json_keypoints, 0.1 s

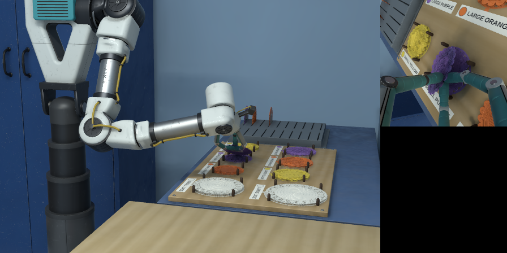R 131 -535 845, 75 0 -66, -66 0 -75, 0, tips 0 -7 199, 4 3 199, -4 3 199. Base. Camera -1578 -878 1300, 94 27 -22, 28 -96 0
{"arm": {"points": [40.6, -534.9, 924.3, 137.2, -535.2, 852.4, 124.0, -535.1, 837.4], "thumb": [0.0, -6.7, 199.4], "index": [4.2, 3.5, 199.0], "middle": [-4.4, 3.4, 199.0]}, "base": [0.0, 0.0, 0.000]}

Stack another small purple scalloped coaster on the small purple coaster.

{"arm": {"points": [43.3, -534.9, 897.4, 139.4, -535.5, 824.8, 126.0, -535.4, 809.9], "thumb": [0.0, -5.3, 198.4], "index": [2.7, 1.5, 198.0], "middle": [-3.0, 1.4, 198.0]}}
